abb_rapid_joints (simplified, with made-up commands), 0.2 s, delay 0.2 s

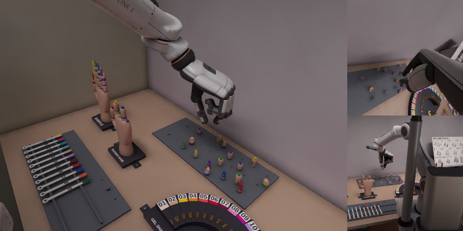R joints -32 35 87 -64 57 78, 710 266 173, 4 -3 -100, 86 -50 5, 3, tips 21 49 177, 22 84 178, 9 62 105, -14 57 94, -30 56 85. Torso joints 519. Base. Camera 372 -213 548, 34 77 -54, 92 -40 2
MoveAbsJ [-31.9,35.5,86.8,-63.9,56.6,77.6], v10, fine, tool0;
g_MoveTo 3.2;
Set_thumb [21.1,48.7,176.6];
Set_index [22.3,84.1,178.1];
Set_middle [9.2,62.3,105.5];
Set_ring [-14.1,57.3,93.7];
Set_little [-29.9,55.6,84.5];
Set_torso [519.2];
Set_base [0.0,0.0,0.0];

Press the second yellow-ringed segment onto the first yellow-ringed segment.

MoveAbsJ [-24.4,46.7,74.8,-63.4,52.6,74.9], v300, fine, tool0;
Set_thumb [21.1,48.5,176.7];
Set_index [21.6,84.4,178.2];
Set_middle [9.2,62.2,105.5];
Set_ring [-14.1,57.4,93.8];
Set_little [-29.4,55.6,84.6];
Set_base [0.0,-0.1,0.0];
